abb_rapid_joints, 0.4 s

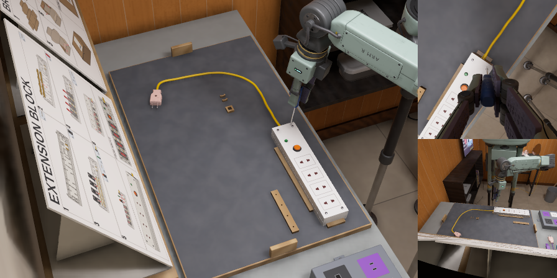R joints -80 109 63 136 59 85 -8, 532 -1 152, 9 -10 -99, -80 -60 -1, 14. Torso joints 606. Base. Camera 972 861 1124, -17 -63 -76, -96 28 -2
MoveAbsJ [-80.5,109.2,63.5,136.4,59.3,85.4,-8.2], vmax, fine, tool0;
g_MoveTo 13.6;
Set_torso [606.2];
Set_base [0.0,0.0,0.0];

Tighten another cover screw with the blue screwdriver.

MoveAbsJ [-80.4,108.9,64.0,135.9,59.6,85.5,-7.4], vmax, fine, tool0;
g_MoveTo 5.2;
